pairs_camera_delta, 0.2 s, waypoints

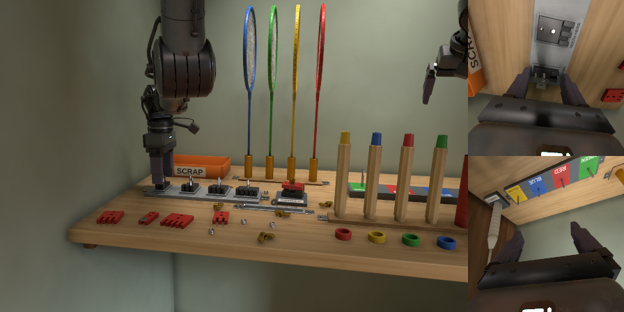R 499 -133 823, 18 68 71, -94 -10 33, 94. L -193 54 974, -1 97 23, -19 22 -96, 61. Base. Camera 318, 1 -97 -22

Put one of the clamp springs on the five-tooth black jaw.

R: position x=+0 y=+0 z=+0 | L: position x=+10 y=-25 z=-6 rotation rx=+0.5 ry=+5.4 rz=+1.2 grip=-40 | base forward=+0 left=+0 turn_left=+0.0
